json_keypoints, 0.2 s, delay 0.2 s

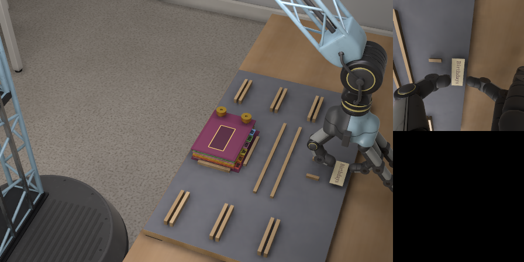R 919 -3 53, 0 0 -100, 99 -11 0, 31, tips 0 -28 158, 30 125 157, 0 26 160, -30 122 159. Camera 867 -978 1002, -21 71 -67, 96 28 -1
{"arm": {"points": [918.6, -2.4, 173.1, 893.5, -0.2, 53.1, 944.2, -5.7, 53.2], "thumb": [0.0, -28.2, 157.6], "index": [30.3, 124.8, 156.9], "middle": [0.0, 26.1, 159.7], "ring": [-30.3, 122.3, 159.2]}}

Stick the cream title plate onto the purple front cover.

{"arm": {"points": [918.0, -1.1, 152.0, 893.0, 1.2, 31.9, 943.8, -4.4, 32.1], "thumb": [0.0, -28.3, 157.7], "index": [30.3, 124.8, 157.0], "middle": [0.0, 26.2, 159.6], "ring": [-30.3, 125.8, 155.7]}}
